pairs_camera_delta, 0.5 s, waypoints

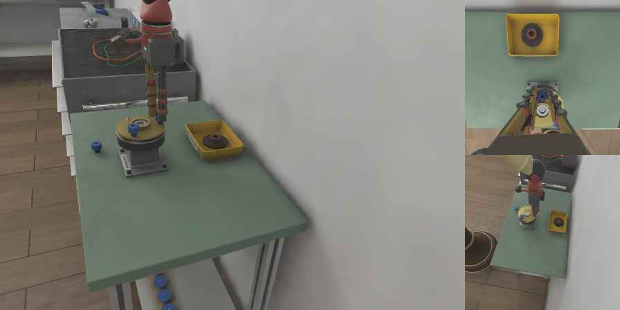R -175 -107 820, -8 84 54, 44 52 -73, 22. Camera 507, 9 -84 -54

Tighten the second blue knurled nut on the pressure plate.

position x=-1 y=+0 z=+1 rotation rx=-5.3 ry=+52.7 rz=+34.7 grip=-22
